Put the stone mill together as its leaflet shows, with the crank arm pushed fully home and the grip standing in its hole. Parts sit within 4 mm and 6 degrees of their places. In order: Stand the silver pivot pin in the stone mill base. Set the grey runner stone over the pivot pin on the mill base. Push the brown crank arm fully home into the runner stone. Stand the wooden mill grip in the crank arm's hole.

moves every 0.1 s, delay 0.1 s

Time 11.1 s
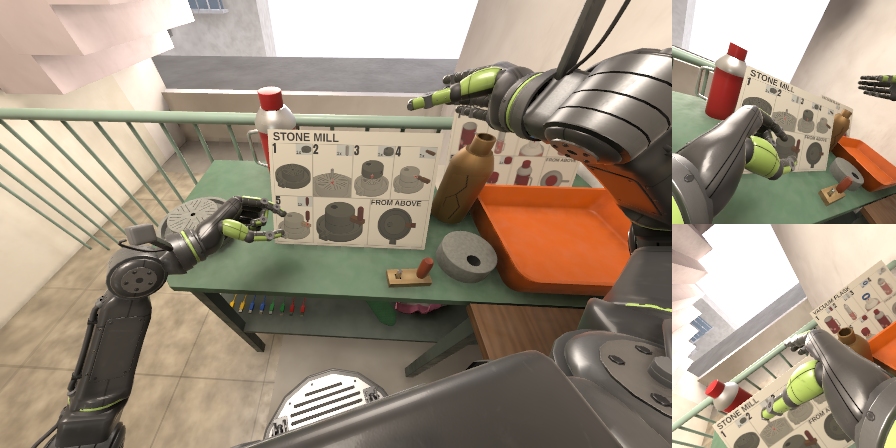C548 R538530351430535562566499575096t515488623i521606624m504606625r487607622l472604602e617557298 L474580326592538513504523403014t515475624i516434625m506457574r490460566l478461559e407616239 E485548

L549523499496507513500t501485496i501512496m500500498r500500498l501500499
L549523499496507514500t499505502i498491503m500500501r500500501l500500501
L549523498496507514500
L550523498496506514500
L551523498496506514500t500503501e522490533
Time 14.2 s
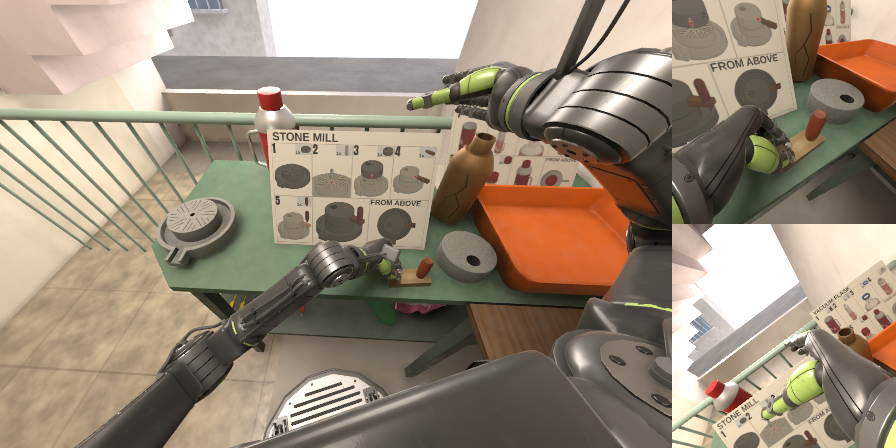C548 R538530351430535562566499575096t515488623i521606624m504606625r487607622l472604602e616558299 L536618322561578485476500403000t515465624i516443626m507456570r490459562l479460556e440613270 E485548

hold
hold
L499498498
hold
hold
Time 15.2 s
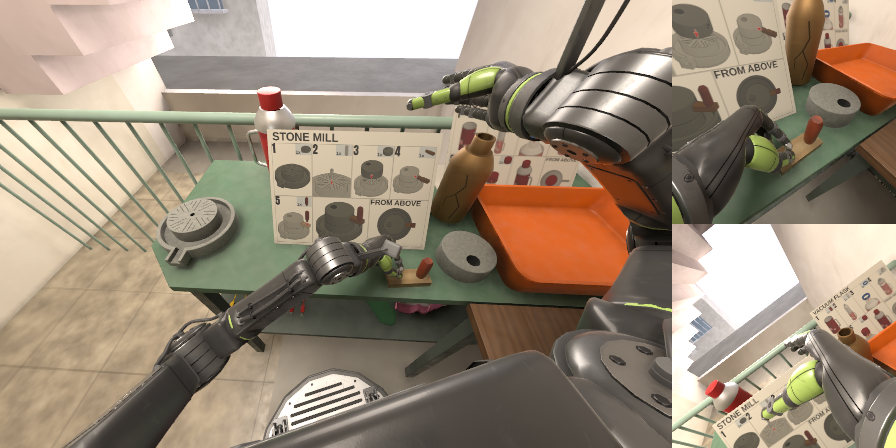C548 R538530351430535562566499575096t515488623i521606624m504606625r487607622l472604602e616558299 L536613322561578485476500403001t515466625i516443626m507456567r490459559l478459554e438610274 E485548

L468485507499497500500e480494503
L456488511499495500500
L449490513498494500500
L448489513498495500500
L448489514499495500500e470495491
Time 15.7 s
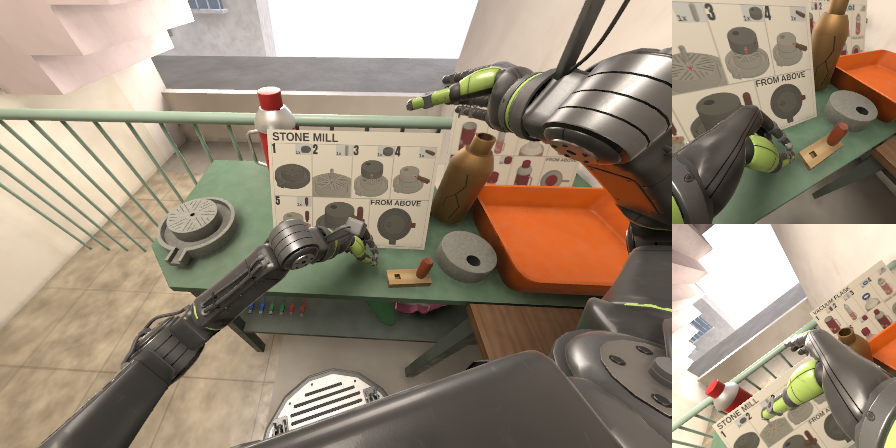C548 R538530351430535562566498575096t515488623i521606624m504606625r487607622l472604602e616558299 L518606326562578488483498402001t515466625i516443626m507456567r490459559l478459554e425606274 E485548

L448489514499494501500e473495490
L449490513499494501500
L449490513499495500500
L448490513499495500500
L447490513500494500500
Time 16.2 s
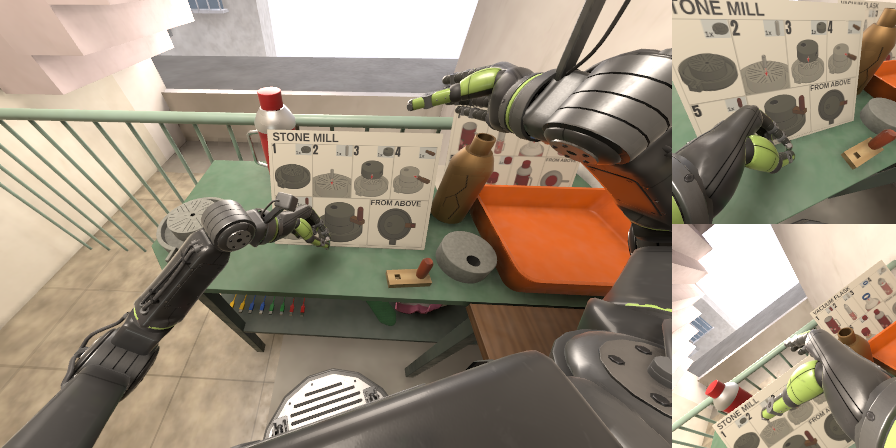C548 R538530351430535562566499575096t515488623i521606624m504606625r487607622l472604602e617557298 L490601333562578492493496400001t515466625i516443626m507456567r490459559l478459554e409603268 E485548

L448490513500493500500
L449491512500494500500
L448492513500494500500
L448493513500493500500
L447493512500493501500
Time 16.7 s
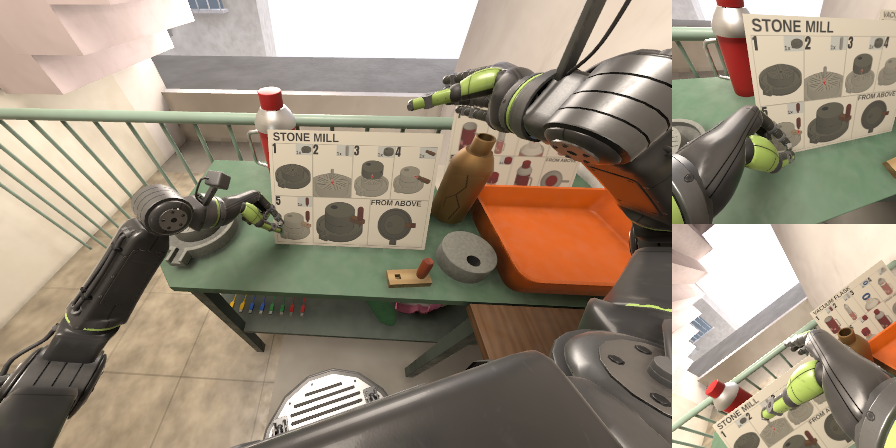C548 R538530351430535562566499575096t515488623i521606624m504606625r487607622l472604602e617557298 L459596341563578500506495400001t515466625i516443626m507456567r490459559l478459554e394596260 E485548

L447494512500493501500
L447495513501492500500
L447497513501492500500
L448499512501492501500
L448500512501492501500
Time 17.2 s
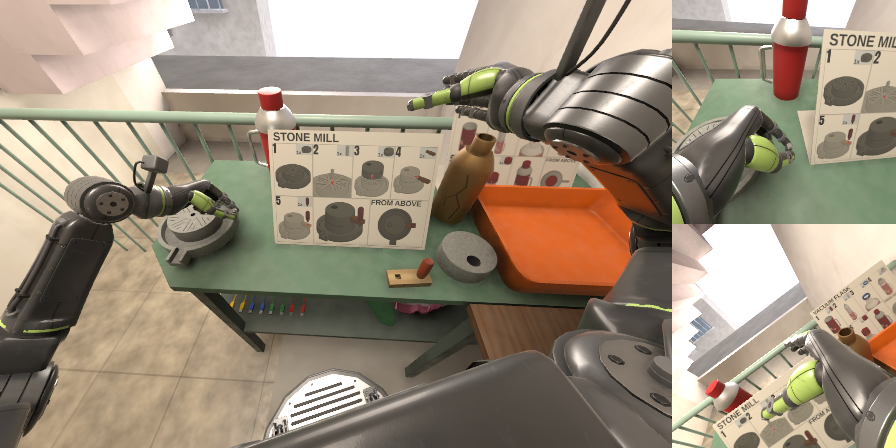C548 R538530351430535562566498575096t515488623i521606624m504606625r487607622l472604602e617557298 L431594348562578509520496402001t515466625i516443626m507456567r490459559l478459554e387591254 E485548

L448502512502491500500
L448504512502491500500
L451507511501491501500
L455507511502491501500t502492498i501507498m500499499l501500499
L465506508501493501500
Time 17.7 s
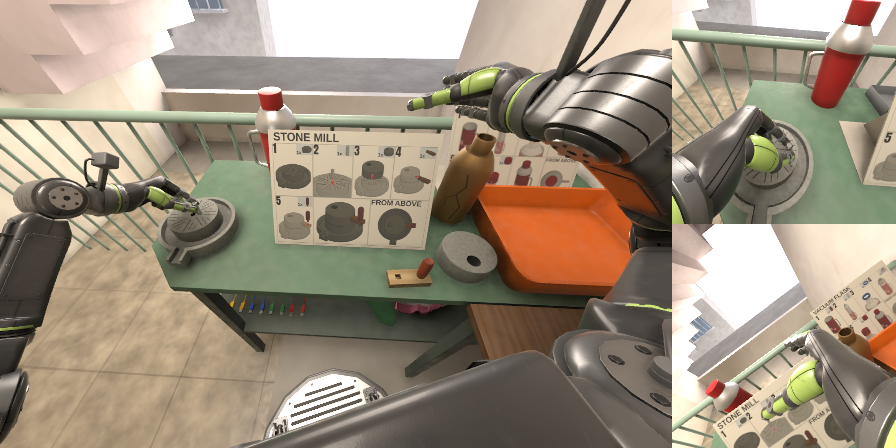C548 R538530351430535562566498575096t515488623i521606624m504606625r487607622l472604602e617557298 L405596354559578519533498406001t515466625i516443626m507456567r490459559l478459554e385589252 E485548

L476505504501495501500
L488502501
hold
hold
hold
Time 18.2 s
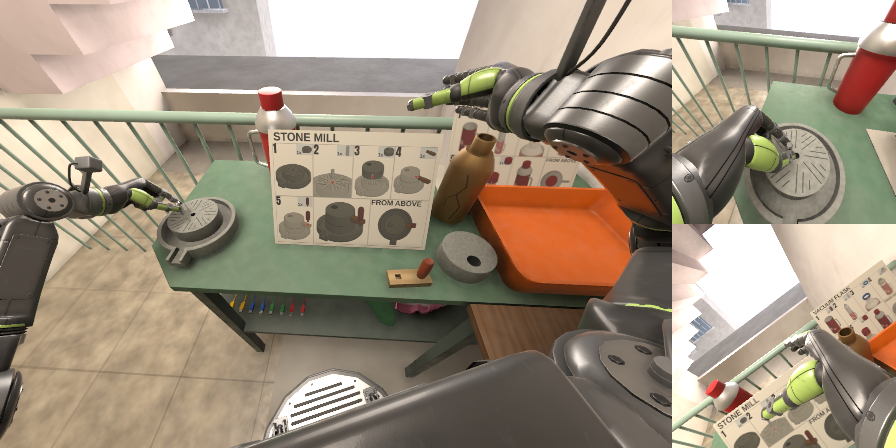C548 R538530351430535562566498575096t515488623i521606624m504606625r487607622l472604602e617557298 L394599357557578525540500408001t515465625i516443626m507455566r490459559l479459553e384588251 E485548

hold
hold
L501498500
L502498499
hold
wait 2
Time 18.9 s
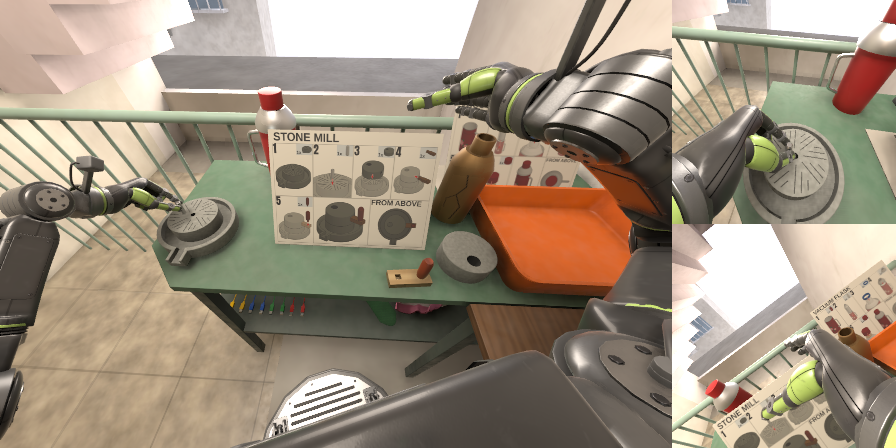C548 R538530351430535562566498575096t515488623i521606624m504606625r487607622l472604602e617557298 L395599357557578525540500408001t515465625i516443626m507455566r490459559l479459553e384588251 E485548

L506498501
L512498503
L511500503
L506502501
L502504499
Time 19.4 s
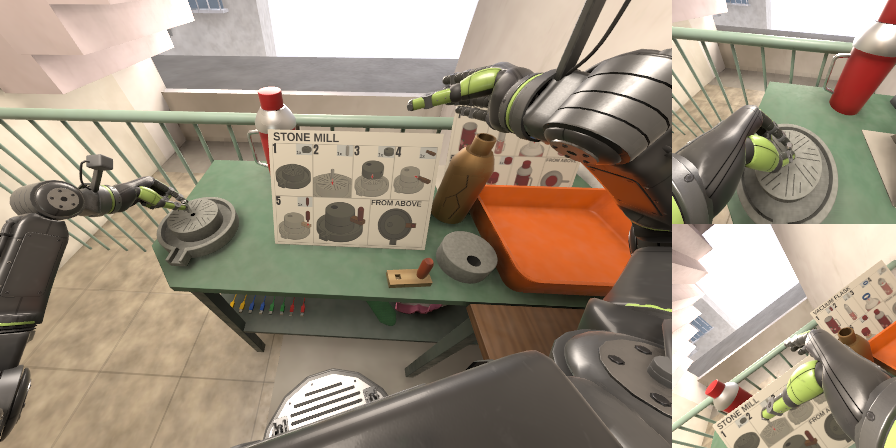C548 R538530351430535562566498575096t515488623i521606624m504606625r487607622l472604602e617557298 L398599358557578525540500408001t516465625i516443626m507455566r490459559l479459553e385589253 E485548

L501506499
L500508499
L500509499
L500509499
L500509499
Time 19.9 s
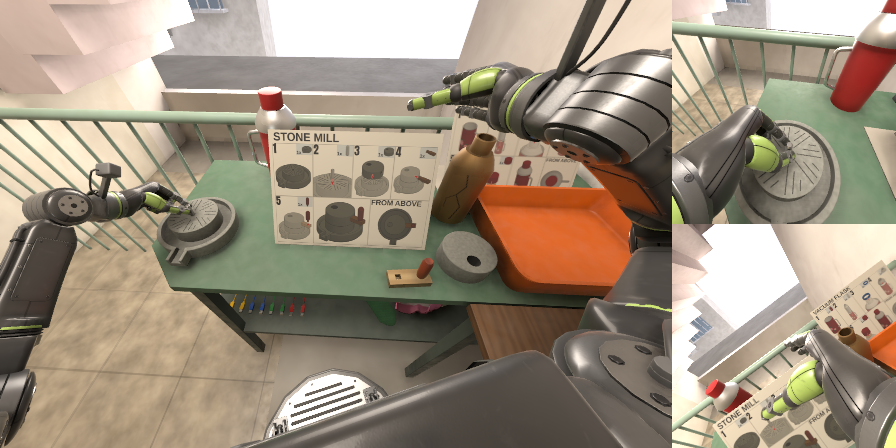C548 R538530351430535562566498575096t515488623i521606624m504606625r487607622l472604602e617557298 L398603358557578525540500408001t516465625i516443626m507455566r490459559l479459553e386590252 E485548

L500506499
hold
hold
hold
hold
hold
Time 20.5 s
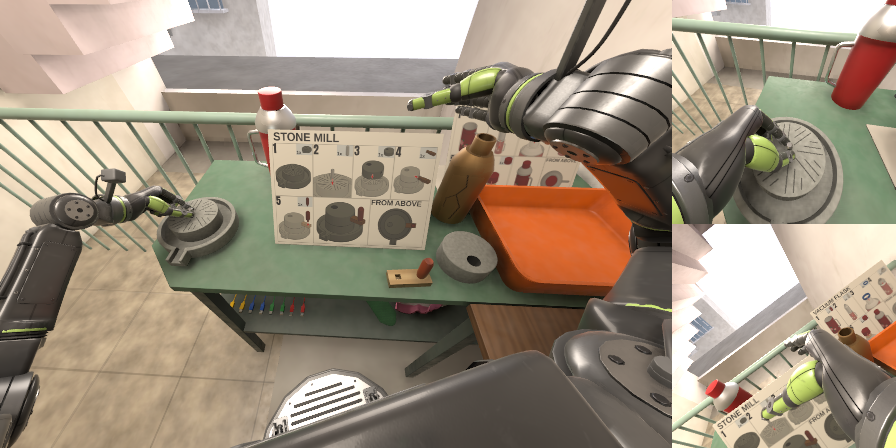C548 R538530351430535562566498575096t515488623i521606624m504606625r487607622l472604602e617557298 L398606358557578525540500408001t516465625i516443626m507455566r490459559l479459553e386592251 E485548

hold
L499498499
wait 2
L500499499
R500499500 Lt500494498i501506498
R502498506501499498500 Lt500498499i500502499
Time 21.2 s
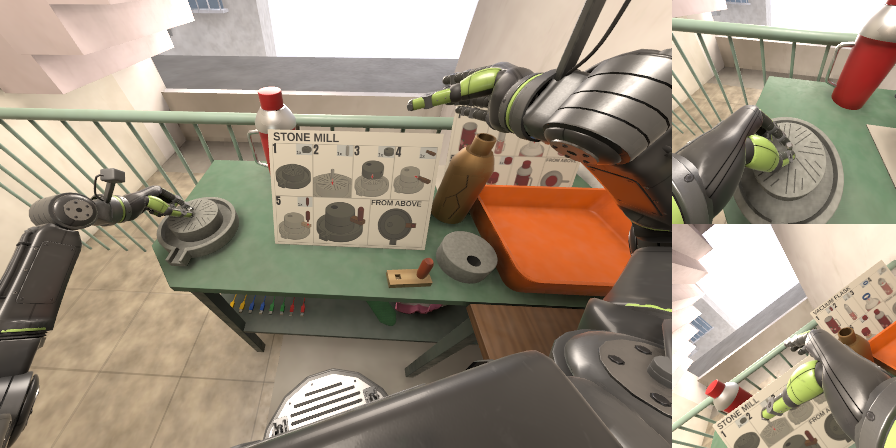C548 R538530351430535562566498575096t515488623i521606624m504606625r487607622l472604602e617557298 L398606358557578525540500408001t516465625i516443626m507455566r490459559l479459553e386592251 E485548

R503496514501498496500 Lt500501500i500499500
R504494523501498494500 Lt500503500i499497500
R505493530502497492500 L500497499t500505500i499495500
R506493535502496491500 L497488498t500512499i499487499m500500502r500500502l500501502
R507492537502496491500 L494477496t500508499i500490499r500501505
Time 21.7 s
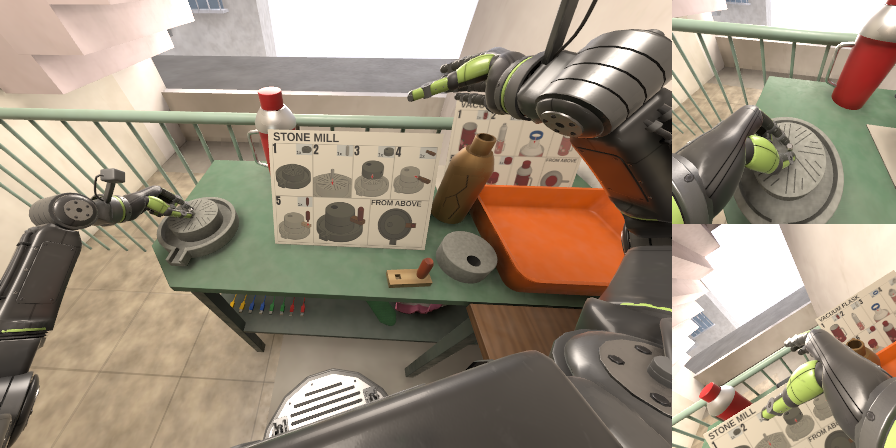C548 R540528361431540560563491578096t515488623i521606624m504606625r487607622l472604602e616558299 L398606358557578525540500408006t515469625i515440626m507455566r490459559l479459553e386592251 E485548

R507491538503496491500 L496468491499499499500m500500502
R507491538503496490500 L501465485497498497500i500499500m500500502r500501504l500500502
R506492538503496490500 L514470476495496493500m500501505
R506491537503497491500 L527479468492494490500t500499500m500500502r500500502l500500502e490496483
R506492534503497492500 L534483464491493489500m500500502l500500502
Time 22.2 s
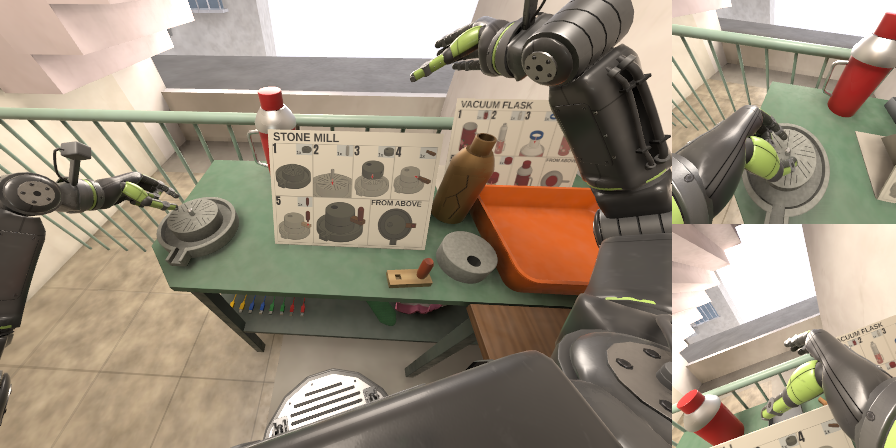C548 R543525382434550556553478582096t515488623i521606624m504606625r487607622l472604602e611559306 L399591352560576524543495410018t515476624i515430625m507456570r490460565l479460557e382587249 E485548

R505493529502497493500e490494511 L535483464491493489500m499500502
R503495522502498495500e491495509 L535484464491493489500l500500502
R502496514502499496500 L535483464491493488500m500500502
R501497506 L534483464491493488500
L534484463490493489500
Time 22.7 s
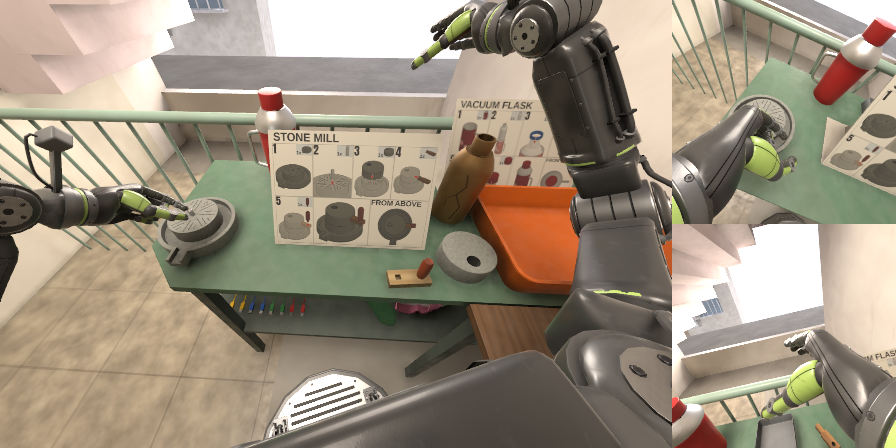C548 R545523397437555555546469583096t515488623i521606624m504606625r487607622l472604602e605558312 L418582334571566523552472420017t515475624i515430625m506456574r490460566l478460559e379585241 E485548

L533484465491493489500
L531485468492494490500
L524489475493496492500
L516492483495498494500
L508495491498499497500
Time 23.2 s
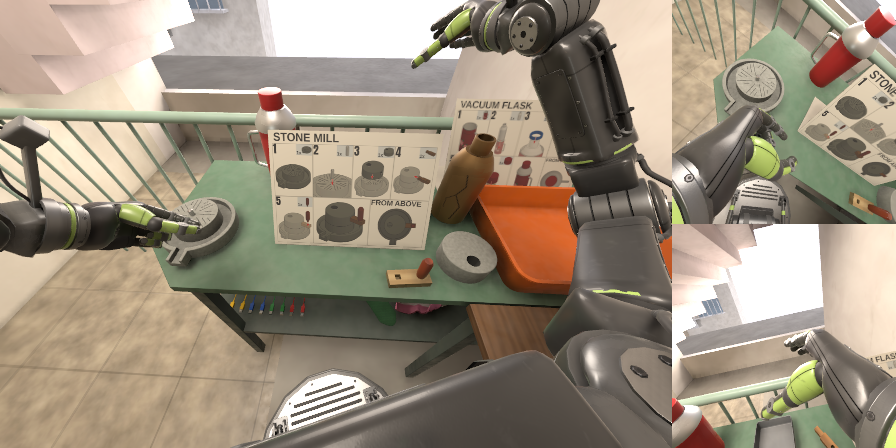C548 R545523397438555555546468583096t515488623i521606624m504606625r487607622l472604602e604558312 L435574317579556524555451432017t515475624i515430625m506456574r490460566l478460560e378584240 E485548

R500499499
L500499499
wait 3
R500498498
R500497497
hold
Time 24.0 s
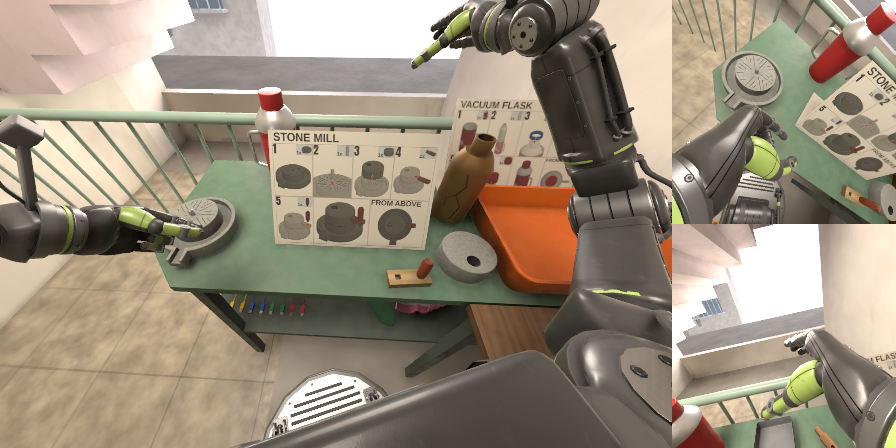C548 R545523397438555555546468583096t515488623i521606624m504606625r487607622l472604602e605558312 L437573315581554524554448434017t515475624i515430625m506456574r490460566l478460560e378584240 E485548

hold
hold
R500498499 L500498499
R500493499e500494500 L500493499e501496501
R500486499e500486500 L500487499e501488501
R500479499e500480500 L500480499e500481500
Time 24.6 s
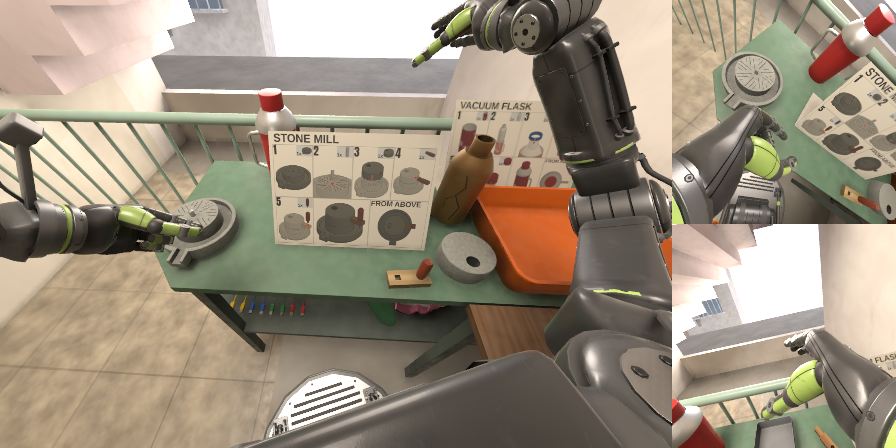C548 R545522397438555555546468583096t515488623i521606624m504606625r487607622l472604602e604558312 L437572315581554524554448433017t515475624i515430625m506456574r490460566l478460560e378585241 E485548

R500475499e499477501 L500475499e499477501
R499471498e498476502 L500472499e500475503
R499473498e498476502 L499474499e500477502
R500477499e500478500 L500477499e500478500
R500478499e500478500 L500477498e500478500
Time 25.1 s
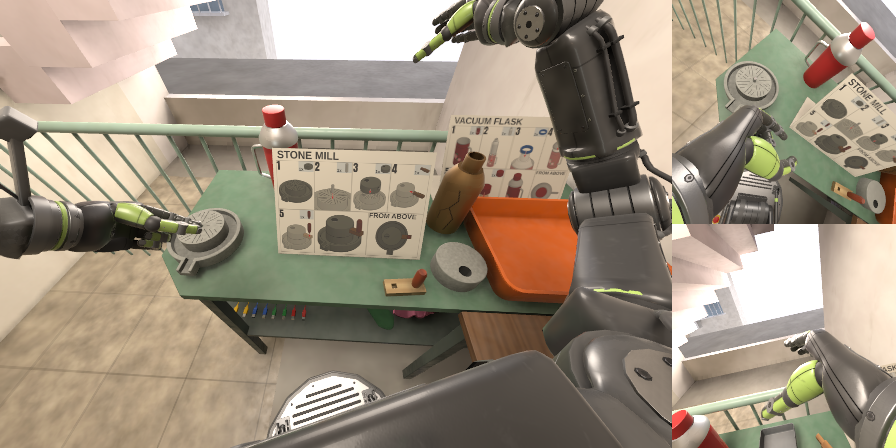C548 R545520397438555555546468583096t515488623i521606624m504606625r487607622l472604602e604558313 L437571315581554524554448434017t515475624i515430625m506456574r490460566l478460560e378584241 E485548

R500478499e500479500 L500478498e500479500
R500479498e500480500 L500479499e500480500
R500479498e500480500 L500479499e500480500
R500478498e500480500 L500479499e500480500
R500479499e500480500 L500480499e500481500
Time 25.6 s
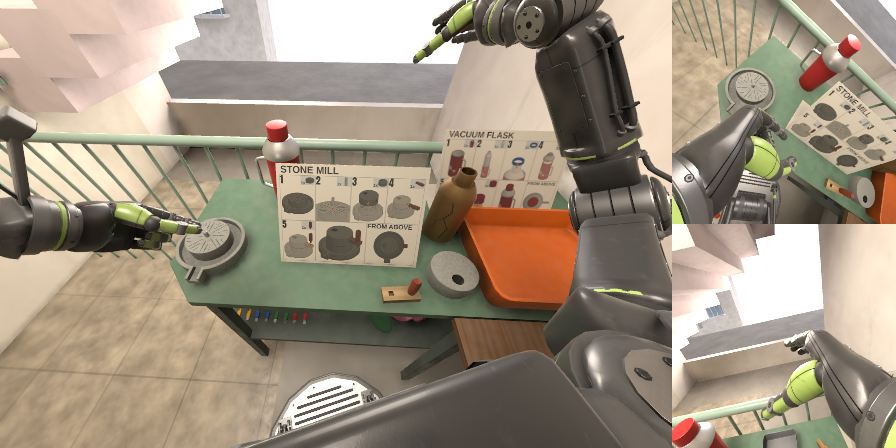C548 R545520397438555555546468583096t515488623i521606624m504606625r487607622l472604602e604558313 L437571315581554524554448434017t515475624i515430625m506456574r490460566l478460560e378584241 E485548

R500480499e500481500 L500481499e500481499
R500483499e501482499 L500483499e501482497
R500490498e502488498 L500490498e501488496
hold
hold
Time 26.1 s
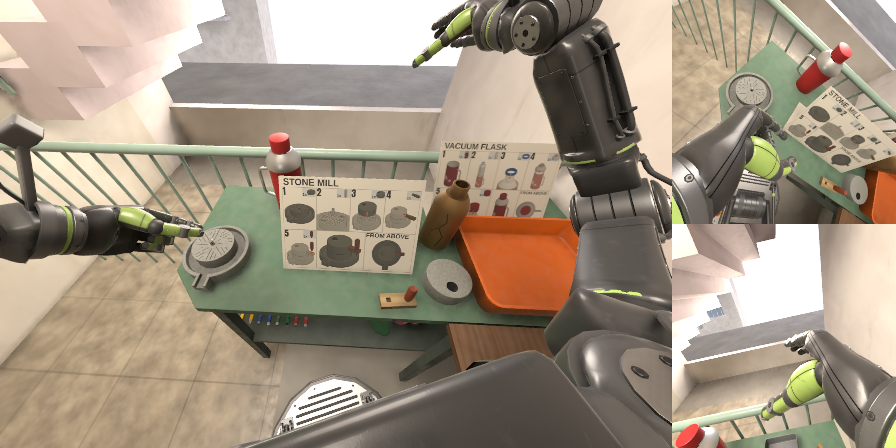C548 R545523397438555555546468583096t515488623i521606624m504606625r487607622l472604602e605558312 L437573315581554523554448434017t515475624i515430625m506456574r490460566l478460560e378584240 E485548

L500498499
R499497499
hold
B500500498
B498502491
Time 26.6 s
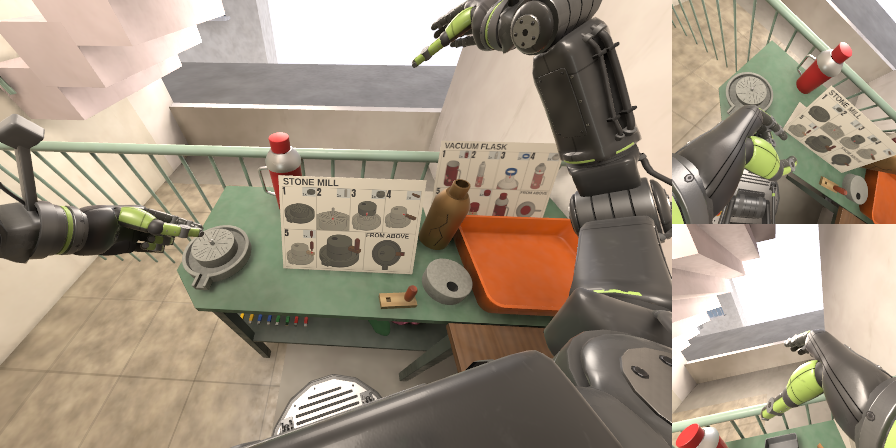C548 R545522397438555555546468583096t515488623i521606624m504606625r487607622l472604602e605557312 L437573315581554524554448434017t515475624i515430625m506456574r490460566l478460560e378584240 E485548

B496504481
B493506469
B491508459
B489510450
B488511442
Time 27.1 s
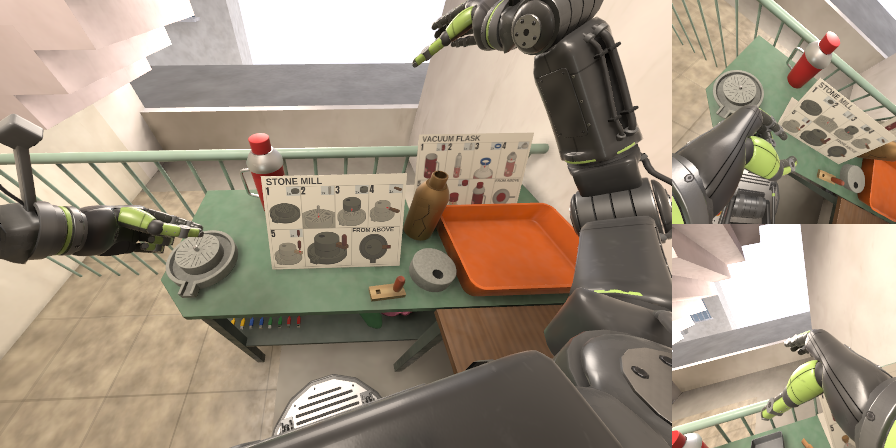C548 R545522397438555555546468583096t515488623i521606624m504606625r487607622l472604602e604557314 L437572315581554524554448434017t515475624i515430625m506456574r490460566l478460560e378584238 E485548

B487513434
B486514429
B484515424
B484516421
B484517420
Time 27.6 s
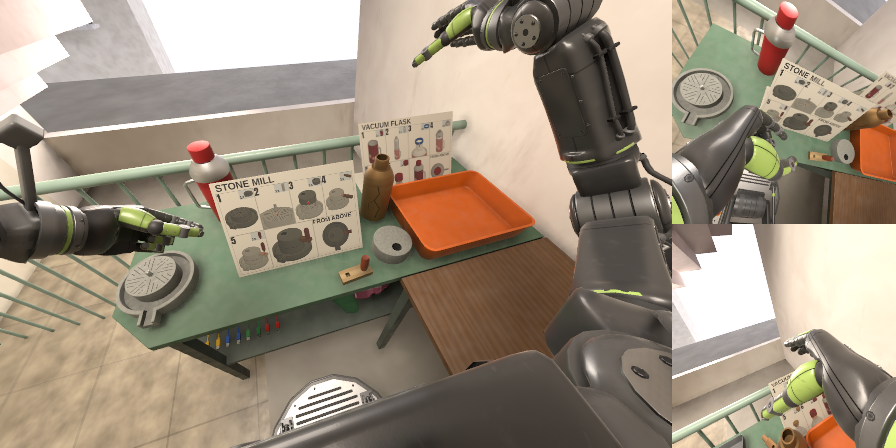C548 R545522397438555555546468583096t515488623i521606624m504606625r487607622l472604602e603557316 L437573315581554523554448434017t515475624i515430625m506456574r490460566l478460560e378584237 E485548

B484516421
B484515423
B484515426
B485514430
B487512437
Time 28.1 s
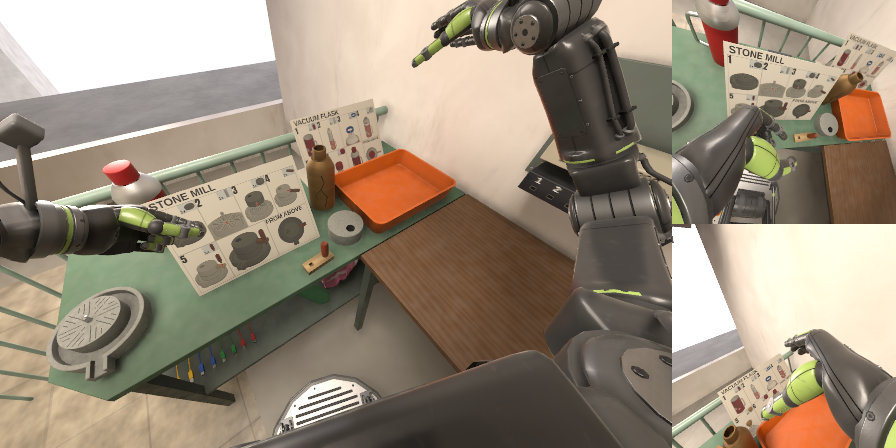C548 R545522397438555555546468583096t515488623i521606624m504606625r487607622l472604602e603557316 L437573315581554523554448434017t515475624i515430625m506456574r490460566l478460560e378584238 E485548

B489511444
B490509453
B492507463
B494505474
B497503484
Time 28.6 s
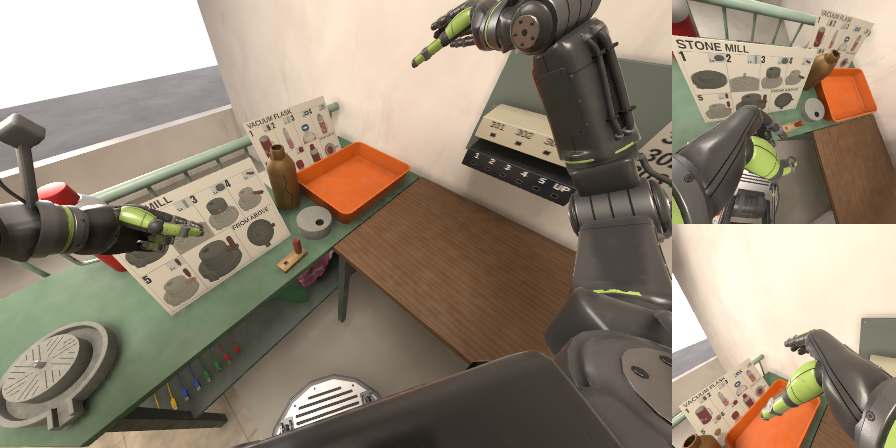C548 R545522397438555555546468583096t515488623i521606624m504606625r487607622l472604602e604557314 L437573316581554524554448434017t515475624i515430625m506456574r490460566l478460560e378584240 E485548

hold
hold
hold
hold
hold
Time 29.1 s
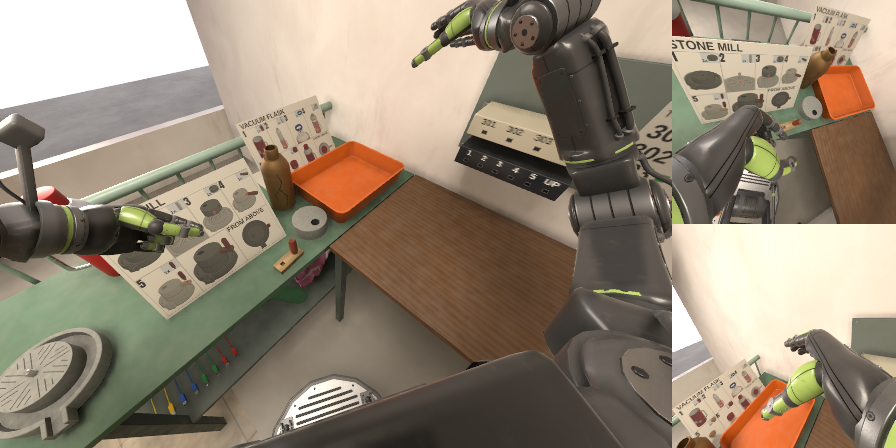C548 R545522397438555555546468583096t515488623i521606624m504606625r487607622l472604602e605557312 L437573315581554524554448434017t515475624i515430625m506456574r490460566l478460560e378584240 E485548

Lt501500501i500499500
Lt520491500i500486500m499502508r500500503
Lt543472490i501460495m498485537r499498523l500501509
Lt548452473i506443483m496437550r496466551l495488534
Lt529442459i511445472m499395518r492413539l485448542
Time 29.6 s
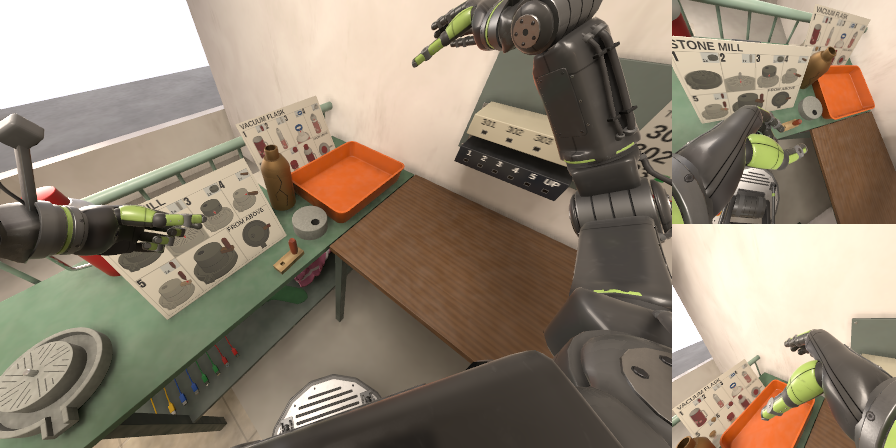C548 R545522397438555555546468583096t515488623i521606624m504606625r487607622l472604602e605557312 L437573315581554524554448434017t549459620i516402624m505451601r490461582l479462566e378584240 E485548

Lt496445459i509470481m500412492r494404508l480421516
Lt487466473i505489491r497436483l485435493
Lt489486490i502495495m501488489l496467482
Lt494497499m500494493r499491491l501489490
R500499499t502501500i500501500 Lm500496495l501495495
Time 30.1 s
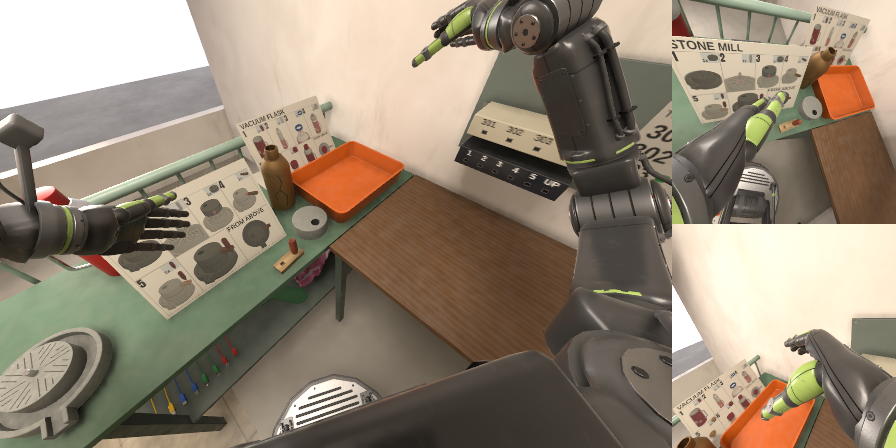C548 R545522397438555555546468583096t515488623i521606624m504606625r487607622l472604602e605557312 L437572315581554524554448434028t558397574i526358599m504350606r483360603l459381589e378584240 E485548

Rt524515503i501509496m500505499r500501500 Lr500496496
Rt552545494i503520490m500517497r499510496l499503498 Lt495498501
Rt557573475i505535476m500530490r498521491l496505496 Lt494498500
Rt528587457i505531475m500537481r496525487l491512490 Lt499499500
Rt492572459i503517484m500527482r496525482l489518483 Lt502501500
